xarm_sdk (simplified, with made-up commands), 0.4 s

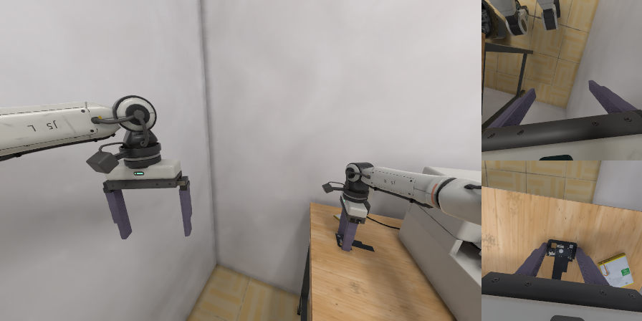R 606 -407 12, 0 0 -100, 90 -43 0, 70. L 479 169 192, 0 0 -100, 0 100 0, 128. Base. Head -4 18. Camera 163 -6 459, 95 -6 -31, -6 -100 0
right.set_servo_cartesian([605.5, -407.3, 12.0, 180.0, 0.2, 64.2])
right.set_gripper_position(462)
left.set_servo_cartesian([479.4, 168.5, 191.9, -180.0, 0.1, -179.9])
left.set_gripper_position(850)
base.move(0.0, 0.0, 0.0)
head.move(-3.6, 17.9)

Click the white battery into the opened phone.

right.set_servo_cartesian([605.7, -408.1, 34.3, 180.0, 0.2, 64.2])
right.set_gripper_position(442)
left.set_servo_cartesian([479.4, 168.4, 191.9, -180.0, 0.1, -179.9])
base.move(-0.1, 0.0, 0.0)
